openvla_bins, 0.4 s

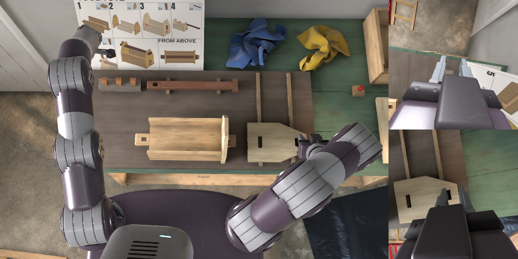R 369 32 1358, 2 -31 95, 100 1 -1, 30. L -389 -196 1351, -41 26 87, 1 -96 29, 35. Base. Camera 2192, -1 -29 -96

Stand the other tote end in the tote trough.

127 133 145 128 128 128 81 128 128 128 128 128 128 95 128 128 128
